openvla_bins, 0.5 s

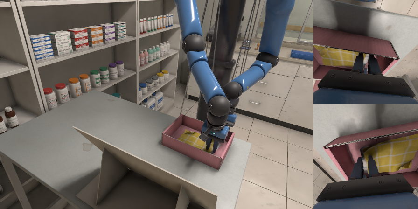R 235 182 865, 4 79 61, -85 -29 44, 18. L 280 151 925, -20 95 25, 85 30 -44, 18. Base. Camera 1439, 4 -87 -50

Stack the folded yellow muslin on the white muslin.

130 106 113 128 128 128 49 131 106 113 128 128 128 49 128 128 128
